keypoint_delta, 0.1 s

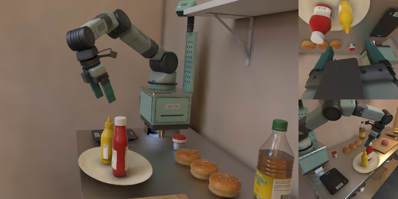R -155 181 1011, 34 91 24, -59 0 81, 88. Camera 450, 1 18 98, 100 -4 0

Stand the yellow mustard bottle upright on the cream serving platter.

R496465497503500496497500504
